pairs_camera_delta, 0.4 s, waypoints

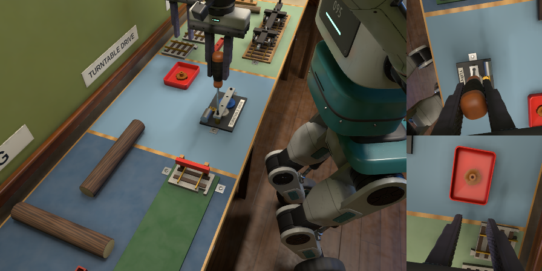R -65 -344 1038, 2 68 73, -93 -26 26, 40. L 39 -162 784, 2 68 73, -93 -26 26, 29. Base. Camera 1455, -2 -68 -73

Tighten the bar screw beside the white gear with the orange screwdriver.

R: position x=+0 y=+0 z=+0 | L: position x=+0 y=+2 z=+4 rotation rx=+1.0 ry=+28.8 rz=+31.1 grip=-29 | base forward=+0 left=+0 turn_left=+0.0
